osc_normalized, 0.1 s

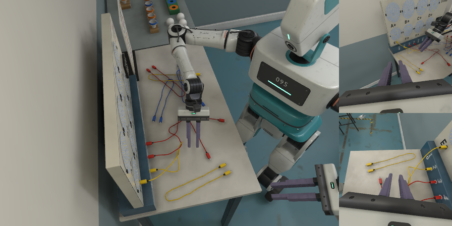R 467 -134 124, 39 41 -83, 73 -68 1, 24. L 463 227 307, 56 -66 -50, -77 -64 0, 24. Base. Camera 829 247 1087, -33 -49 -81, -76 65 -8

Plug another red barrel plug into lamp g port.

[-0.098, 0.014, -0.106, 0.007, -0.010, 0.176, 0.63, 0.000, 0.000, 0.000, 0.000, 0.000, 0.000, 0.62, 0.000, 0.000, 0.000]
